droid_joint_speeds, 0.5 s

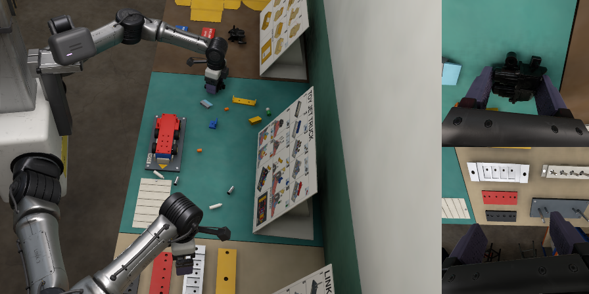R joints 140 78 -121 116 106 -102 37, 391 -429 1075, 0 0 -100, 0 -100 0, 94. L joints 79 48 -90 70 86 -80 -9, 616 401 822, 0 0 -100, 52 85 0, 64. Torso joints 248. Base. Camera 333 -1005 2194, 14 62 -78, 99 -16 5

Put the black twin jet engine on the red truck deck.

[0.00, 0.00, 0.00, 0.00, 0.00, 0.00, 0.00, 0.00, 0.05, 0.03, 0.02, 0.08, 0.01, -0.07, 0.06, 0.47, 0.000, 0.000, 0.000, 0.000]
